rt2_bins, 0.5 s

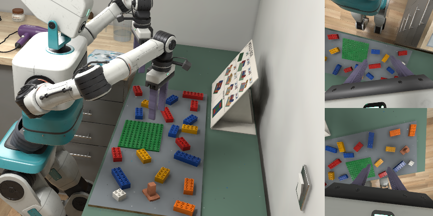R 447 -141 221, -1 0 -100, -35 -94 1, 62. L 339 187 237, 0 0 -100, -36 93 0, 88. Base. Camera 517 -1508 1024, -3 87 -50, 99 9 9

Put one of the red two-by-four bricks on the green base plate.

0 174 178 80 128 128 56 159 125 161 106 127 128 200 159 128 128 128
